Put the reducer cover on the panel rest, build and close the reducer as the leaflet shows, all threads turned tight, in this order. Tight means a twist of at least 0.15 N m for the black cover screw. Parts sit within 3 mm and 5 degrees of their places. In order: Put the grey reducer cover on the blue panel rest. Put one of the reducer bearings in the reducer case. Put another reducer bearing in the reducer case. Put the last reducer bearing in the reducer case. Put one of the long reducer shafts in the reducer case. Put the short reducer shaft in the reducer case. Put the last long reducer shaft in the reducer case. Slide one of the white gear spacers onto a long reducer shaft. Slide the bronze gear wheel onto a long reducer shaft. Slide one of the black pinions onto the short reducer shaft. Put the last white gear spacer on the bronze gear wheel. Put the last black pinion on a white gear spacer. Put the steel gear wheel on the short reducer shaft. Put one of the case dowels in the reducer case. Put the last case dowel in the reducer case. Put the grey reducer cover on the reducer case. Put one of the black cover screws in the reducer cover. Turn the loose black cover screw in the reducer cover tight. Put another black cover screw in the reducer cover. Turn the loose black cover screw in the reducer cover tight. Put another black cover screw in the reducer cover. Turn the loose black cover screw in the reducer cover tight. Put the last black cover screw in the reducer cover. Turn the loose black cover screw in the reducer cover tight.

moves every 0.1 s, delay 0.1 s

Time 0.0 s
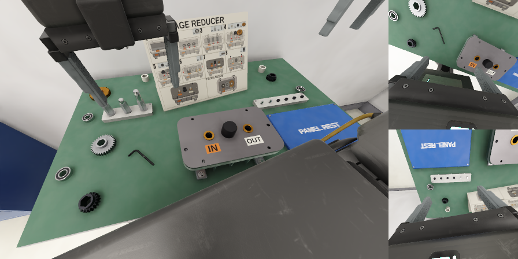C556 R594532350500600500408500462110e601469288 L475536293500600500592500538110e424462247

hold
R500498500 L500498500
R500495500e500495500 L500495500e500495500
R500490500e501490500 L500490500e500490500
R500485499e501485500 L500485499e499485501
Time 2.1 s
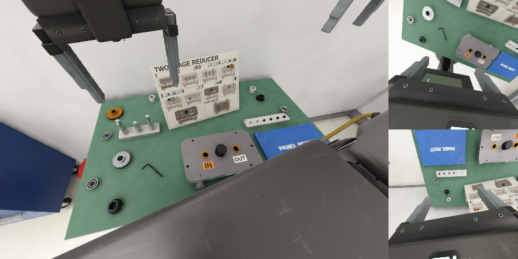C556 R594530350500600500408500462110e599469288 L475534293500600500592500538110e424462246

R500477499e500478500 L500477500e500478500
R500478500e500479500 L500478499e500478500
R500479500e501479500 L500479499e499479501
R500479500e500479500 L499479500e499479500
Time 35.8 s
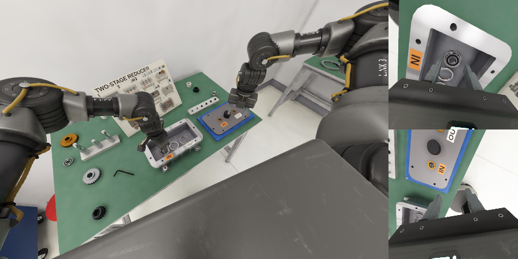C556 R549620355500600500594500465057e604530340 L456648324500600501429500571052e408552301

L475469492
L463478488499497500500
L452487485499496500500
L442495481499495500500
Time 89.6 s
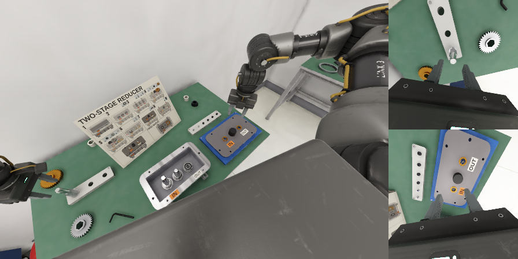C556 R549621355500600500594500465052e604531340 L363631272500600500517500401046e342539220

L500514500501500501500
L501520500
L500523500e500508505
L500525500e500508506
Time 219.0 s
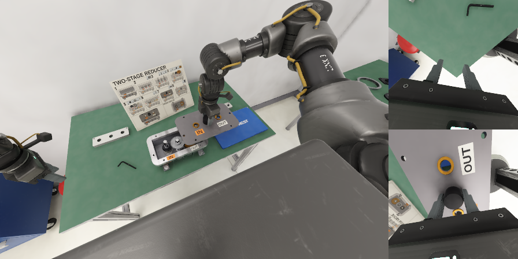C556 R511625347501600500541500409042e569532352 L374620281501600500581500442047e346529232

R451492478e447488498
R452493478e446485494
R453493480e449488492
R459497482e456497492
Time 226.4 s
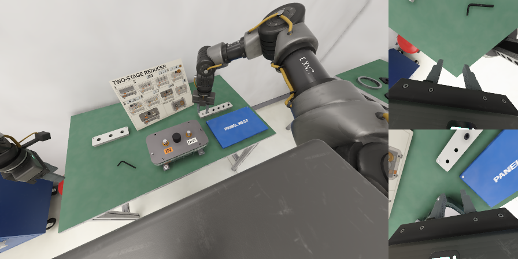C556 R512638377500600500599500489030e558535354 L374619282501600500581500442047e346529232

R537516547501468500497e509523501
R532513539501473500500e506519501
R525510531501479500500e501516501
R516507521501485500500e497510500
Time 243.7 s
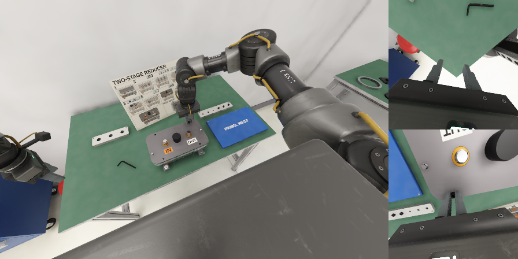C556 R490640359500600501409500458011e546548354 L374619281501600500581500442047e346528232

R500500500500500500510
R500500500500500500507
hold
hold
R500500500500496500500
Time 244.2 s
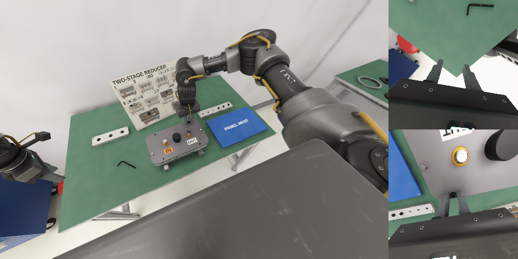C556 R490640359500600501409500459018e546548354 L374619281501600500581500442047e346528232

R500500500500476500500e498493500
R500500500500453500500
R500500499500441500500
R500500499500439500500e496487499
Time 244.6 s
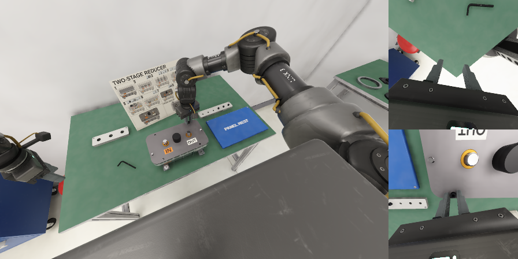C556 R490641359500600500427500432018e545546354 L374620281501600500581500442047e346528232

R500499500500439500500
R500499500500438500500
R501499500500438500500e494487498
R500499500500438500500
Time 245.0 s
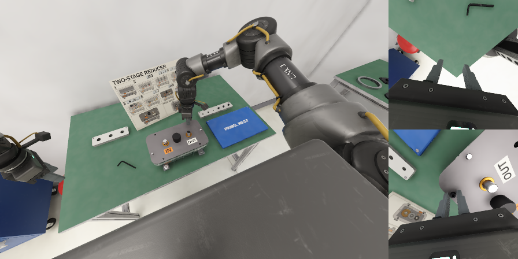C556 R490640359500600500505500400018e543541354 L374619282501600500581500442047e346528232

R500500500500439500500
R500500499500438500500e492487497
R501500500500439500500e495492498
R500499500500439500500
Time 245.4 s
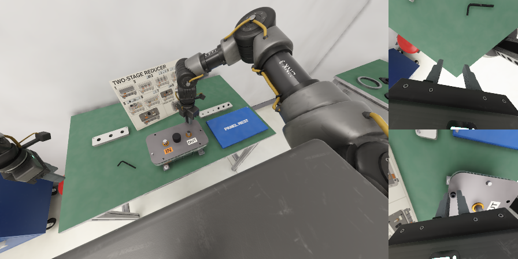C556 R490641359500600499580500440018e540536353 L374620281501600500581500442047e346528232

R500500500500438500500e499500500
R500499500500439500500
R501500500500439500500e502503501
R500500500500439500500
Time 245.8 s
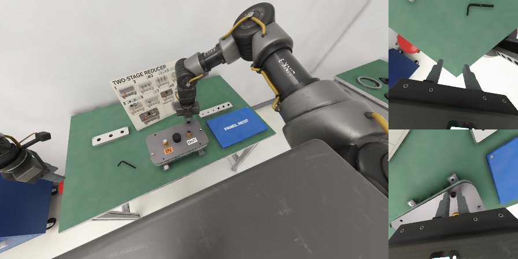C556 R490641359500600500597500523018e539534352 L374620281501600500581500442047e346528232

R501500500500438500500e503503501
R500499500500438500500
R501500500500439500500e501501500
R499499500500439500500e500500500
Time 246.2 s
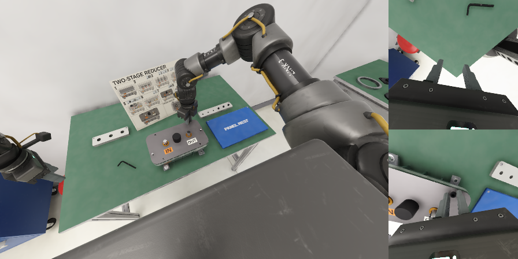C556 R490641359501600500545500589018e539535352 L374620281501600500581500442047e346528232

R500500500500439500500e503502501
R500500500500438500500
R501501500500438500500e501499500
R500499500500443500482
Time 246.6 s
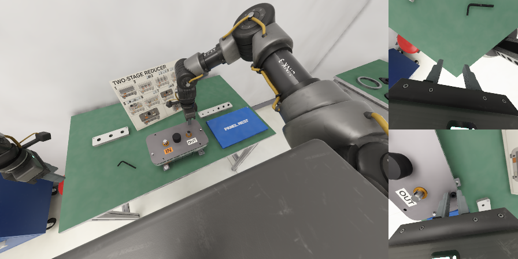C556 R490641359501600501461500592018e539534352 L374620281501600500581500442047e346528232

R500499500500464500500
R500499500500485500500
hold
hold
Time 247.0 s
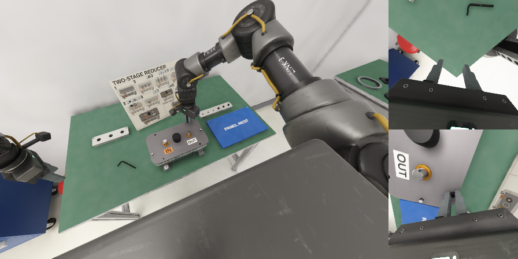C556 R490640359500600501418499558011e539533352 L374620282501600500581500442047e346528232

hold
R500500500500504500500
R500500500500525500500
R500500500500547500500
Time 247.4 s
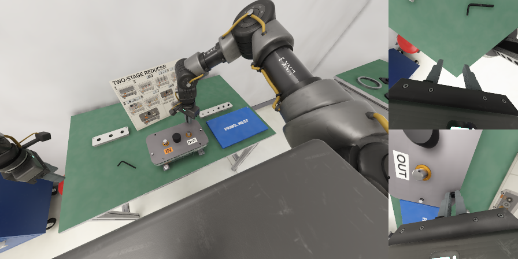C556 R490640359500600501421500562011e539533352 L374620282501600500581500442047e346528232

R500500500500559500500
R500500500500561500500
R500500500500562500500
R500500500500561501500
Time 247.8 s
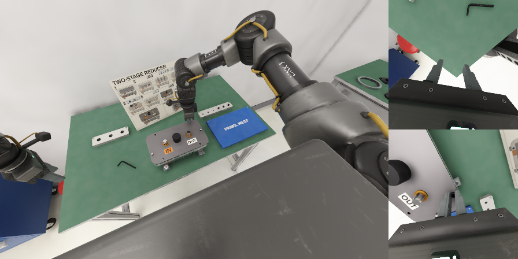C556 R490640359501600500492500600011e541538353 L374620281501600500581500442047e346528232

R500500500500561501500
R500500500500561500500
R500500499500562500500e504510501
R500500499500562500500
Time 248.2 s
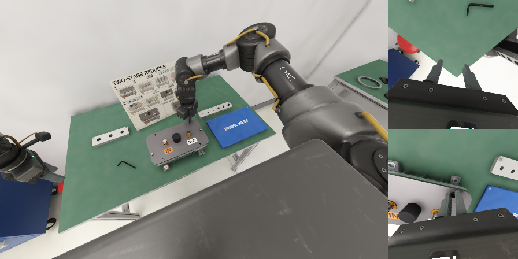C556 R490640359501600500570500571011e544544354 L374620281501600500581500442047e346528232

R500500499500562500500e502504500
R500500499500561500500e501502500
R500500499500561500500e500499500
R500500499500561500500e501501500
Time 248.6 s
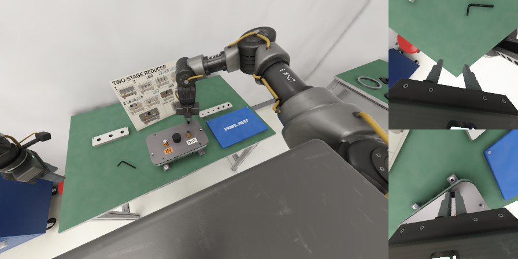C556 R490640359500600500600500491011e545546354 L374620281501600500581500442047e346528232

R500500500500562500500e501502500
R500500500500561500500e500499500
R500500500500562500500
R500500500500561500500e501500501
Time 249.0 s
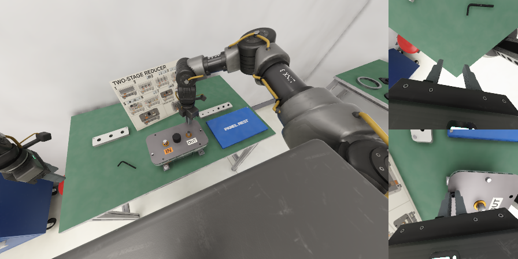C556 R490641359500600500557500418011e545547354 L374620282501600500581500442047e346528232

R500500500499561500500e501500501
R500500500500562500500e500500501
R500500500500562500500e500499500
R500500500500561500500
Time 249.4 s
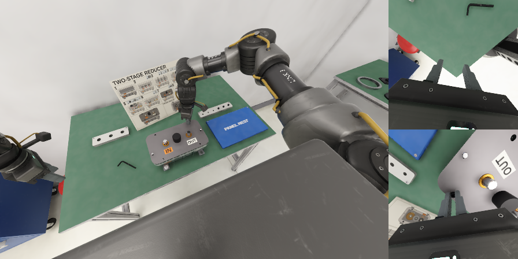C556 R490641359500600500484500401011e546547354 L374620282501600500581500442047e346528232

R500500500500562500500e503507500 Le500501500
R500500500500558500500
R500500500500537500500
R500500500500514500500
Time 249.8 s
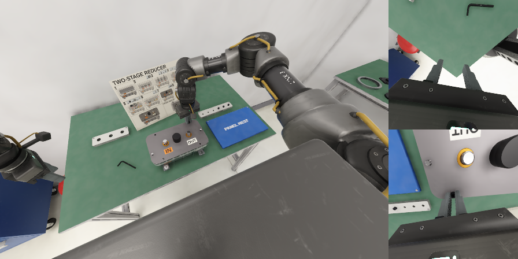C556 R490641359500600500412500453011e546549354 L374620282501600500581500442047e346528232

hold
hold
R500500500500500501510
R500500500500500500507
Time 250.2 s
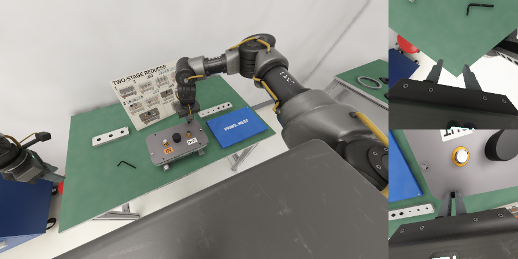C556 R490641359500600500409500458011e546550354 L374620282501600500581500442047e346528232

R500500500500500500500
hold
R500500500500496500500
R500500499500476500500
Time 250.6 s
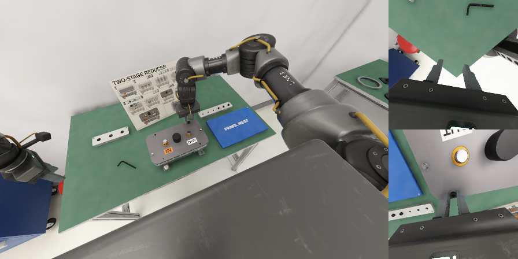C556 R490641359500600500409500458018e547550354 L374620281501600500581500442047e346528232

R500500499500454500500e497489501
R500500500500441500500
R500499500500438500500
R501500500500438500500e496488499
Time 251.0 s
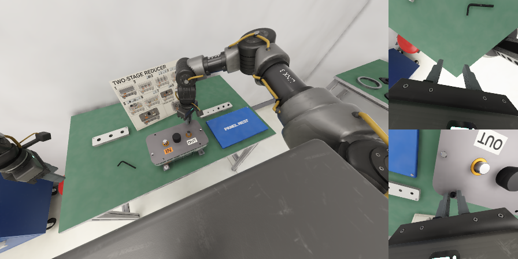C556 R490641359500600500452500412018e545547354 L374620282501600500581500442047e346528232

R501500500500438500500
R500500500500438501500
R500499500500439500500e493486498
R500499500500439500500
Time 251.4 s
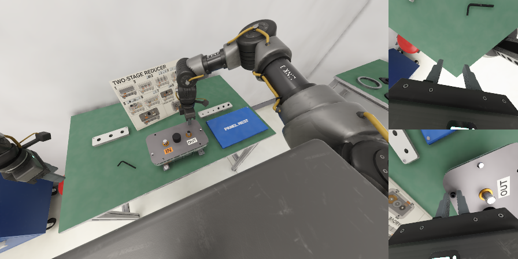C556 R490641359499600499537500407018e544543354 L374620281501600500581500442047e346528232

R500499500500438500500
R500500499500438500500
R500500500500439500500e492486497
R500500500500439500500e494493498
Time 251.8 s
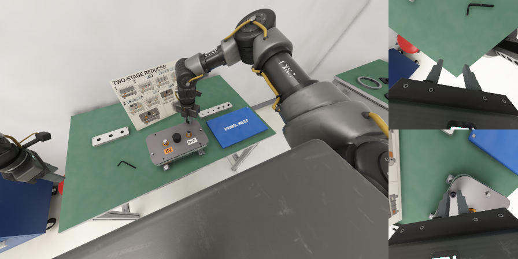C556 R490641359500600500595500469018e541537353 L374620282501600500581500442047e346528232

R500499500500438500500
R500500499500438500500e500500500
R501500500500438500500
R501500501500439500500e503502501
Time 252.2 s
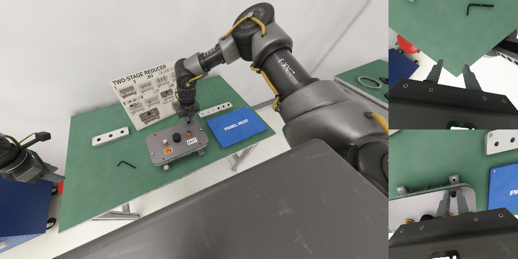C556 R490641359501600500585499553018e539535352 L374620282501600500581500442047e346528232

R500500501500439500500
R500500500500439500500e503503501
R500500500500438500500
R500500500499439500500e503502501
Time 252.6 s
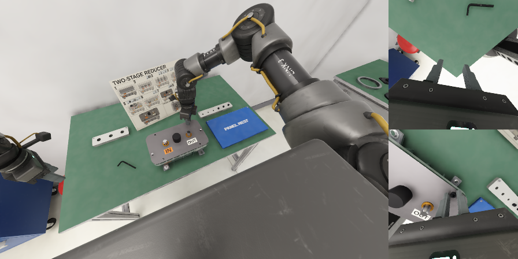C556 R490641359501600501514499599018e539535352 L374620281501600500581500442047e346528232

R500500500500439500500
R500500500500439500500e501500500
R500500500500443500482
R500500500500463500500
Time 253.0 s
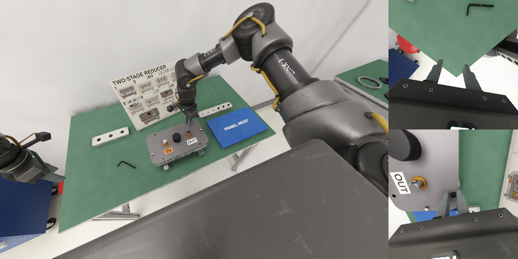C556 R490641359500600501434500575018e539534352 L374620281501600500581500442047e346528232

R500499500500484500500
hold
hold
hold
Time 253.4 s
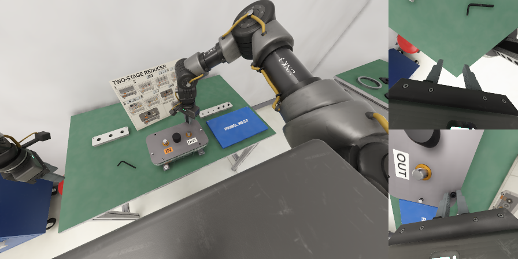C556 R490640359500600501418500558011e539533352 L374619282501600500581500442047e346528232

hold
hold
R500500500500504500500
R500500500500524500500
R500500500500546500500
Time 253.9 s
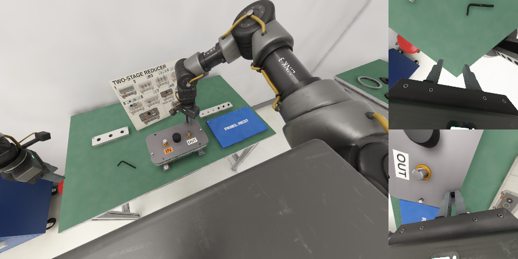C556 R490640359500600501420500559011e539533352 L374619282501600500581500442047e346528232

R500500500500559500500
R500500500500561500500
R500500500500561500500
R500500500500562500500
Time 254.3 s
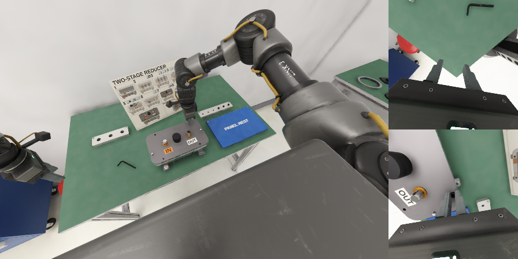C556 R490640359501600500480500598011e541538353 L374619281501600500581500442047e346528232

R500500500500562500500
R500500500500562500500e504510501
R500500500501561500500
R500500500501561500500
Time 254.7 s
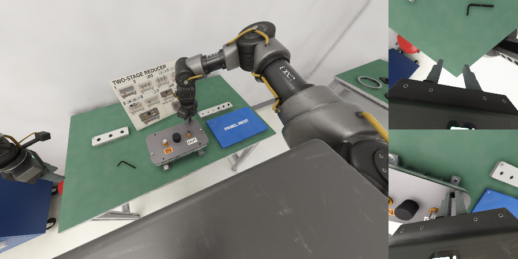C556 R490641359501600499563500577011e544544354 L374619281501600500581500442047e346528232

R500500499500561500500e503504501
R500500499500561500500
R500500499500562500500e501500500
R500500499500562500500e501500500
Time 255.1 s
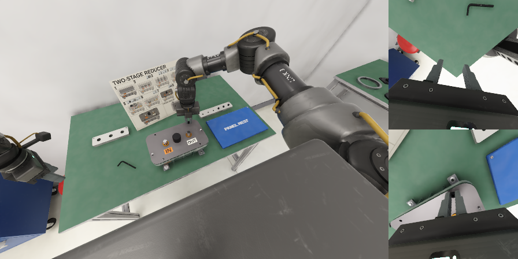C556 R490641359500600500600500502011e545547354 L374620281501600500581500442047e346528232

R500500499500561500500e501500501
R500500500500562500500e501499501
R500500500500562500500
R500500500500561500500e501500501
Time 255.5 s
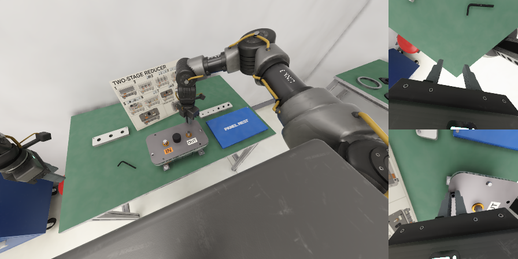C556 R490641359500600500565500424011e545547354 L374620281501600500581500442047e346529232

R500500500500562500500e501500501
R500500500500561500500e500497500 Le500501500
R500500500500562500500e500500500
R500500500500561500500
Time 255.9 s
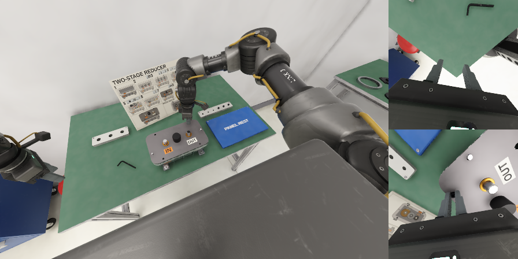C556 R490640359500600500485500401011e546547354 L374619282501600500581500442047e346528232

R500500500500562500500e503510500
R500500500500558500510
R500500500500538500507
hold
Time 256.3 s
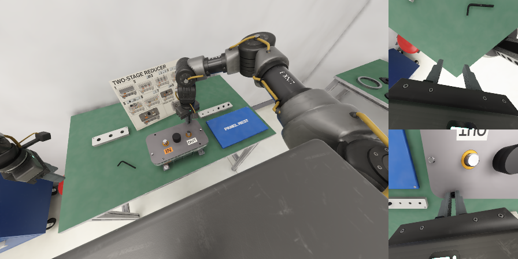C556 R490641359500600500415500447011e546550354 L374619281501600500581500442047e346528232

hold
R500500500500496500500
R500500500500476500500e498494500
R500500500500454501500
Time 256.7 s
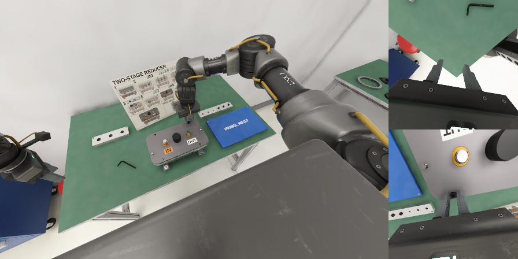C556 R490641359500600500410500457018e546551354 L374619282501600500581500442047e346528232

R500500499500441501500e499486501
R501500499500439500500
R500499500500438500500
R500500500500439500500
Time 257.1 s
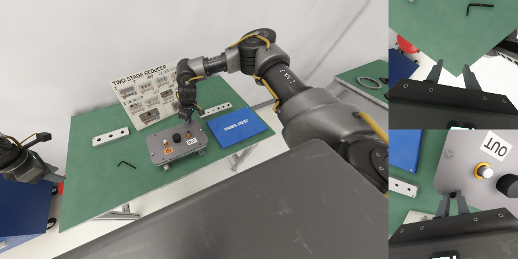C556 R490641359499600500463500407018e545547354 L374620281501600500581500442047e346529232

R500500500500439500500e495486499
R500500500500438500500
R500499500500438500500
R500499500500439500500e494486498
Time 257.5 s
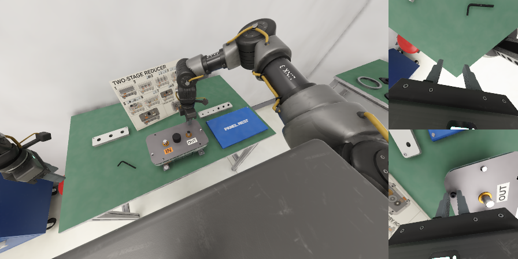C556 R490641359500600499547500412018e543542354 L374620281501600500581500442047e346529232

R501500500500439500500
R501500500500439500500
R500500499500439500500
R500499500500438501500e498495499
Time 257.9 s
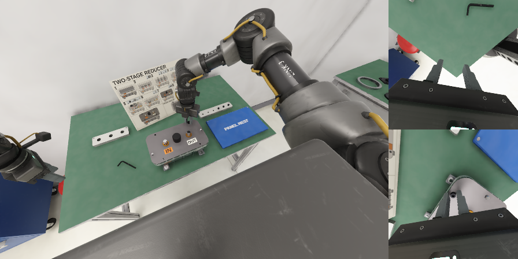C556 R490641359501600499598499479018e540537353 L374620282501600500581500442047e346529232

R500500500500439501500e501500500
R501500500500439500500e500500500
R500500500500439500500e499501500
R500499500500438500500
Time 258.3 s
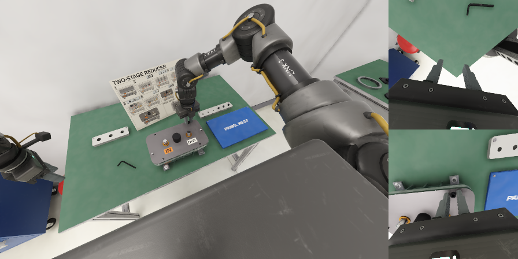C556 R490641359500600499585500552018e539535352 L374620282501600500581500442047e346529232

R500500500500439500500e503502501
R500500500500438500500
R501501500500438500500e503503501
R500500500500438500500
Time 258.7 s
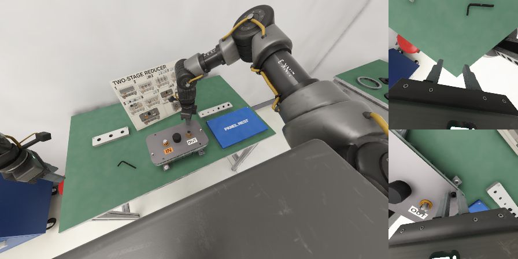C556 R490641359501600500504500600018e539536353 L374620282501600500581500442047e346529232

R500500500500439500500e501499500
R500499500500442500482
R501500500500463500500
hold
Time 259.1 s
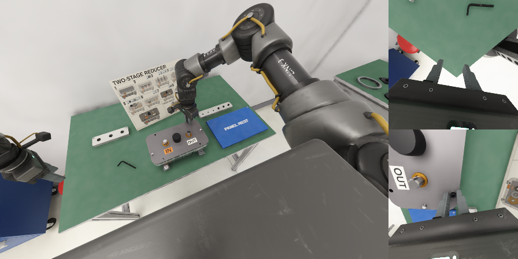C556 R490641359500600501427500569017e539535352 L374620282501600500581500442047e346529232

hold
R500499500500500500500
hold
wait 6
R500498500500522500500
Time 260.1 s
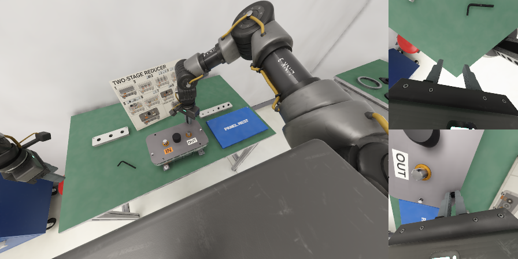C556 R490641359500600501418500558011e539534352 L374620281501600500581500442047e346529232

R500499500500545500500
R500499500500556500500
R500499500500557500500
R500499500500556500500
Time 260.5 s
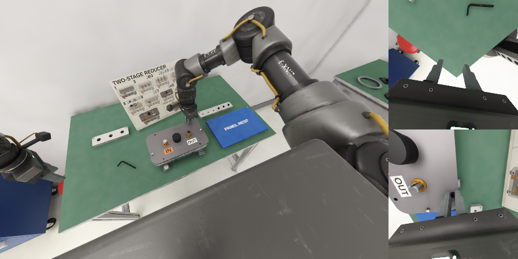C556 R490641359501600500456500590011e540537353 L374620281501600500581500442047e346529232

R500499500500556500500
R500499500500557500500
R500499500501556500500
R500499500501556500500
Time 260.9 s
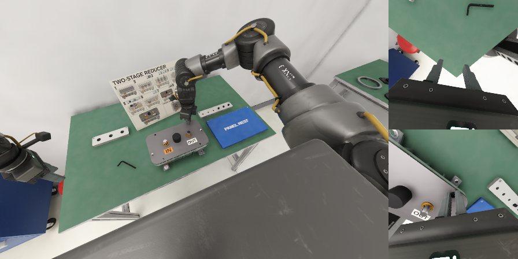C556 R490641359501600500534500594011e543543354 L374620281501600500581500442047e346529232

R500499500501557500500
R500499500500556500500e503505501
R500499500500556500500e501497501
R500499500500557500500
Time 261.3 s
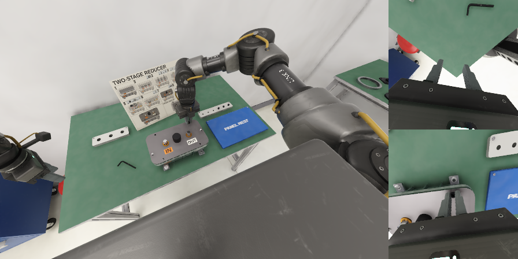C556 R490641359501600499591500541011e545547354 L374620281501600500581500442047e346529232

R500499500501557500500e502500501
R500499500501556500500e501498501
R500499500500556500500
R500499500500557500500e501499501
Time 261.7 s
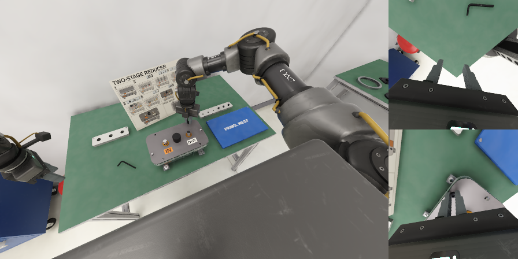C556 R490641359500600499593500463011e545547354 L374620281501600500581500442047e346529232

R500499500500554500500
R500499500500542500500e501500501
R500499500500529500500
R500499500500522500500e499494500
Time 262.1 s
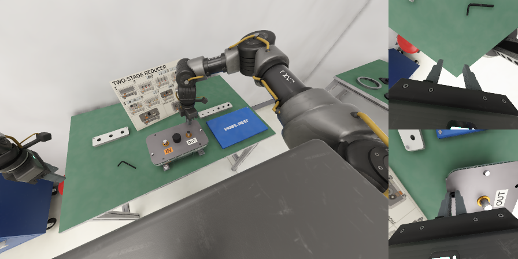C556 R490641359500600500544500410011e546548354 L374620281501600500581500442047e346529232

R500499500500521500500
R500499500500520500500e499495500
R500499500500520500500
R500499500500521500500
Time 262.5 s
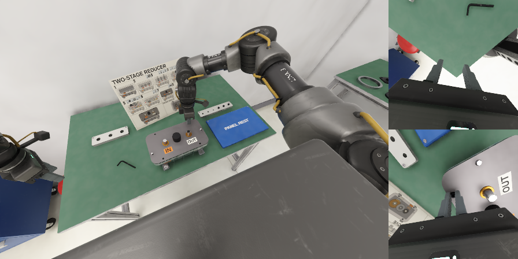C556 R490641359499600500515500401011e545546354 L374619282501600500581500442047e346528232

R501499500500521500500
R500500500500495500500
hold
hold
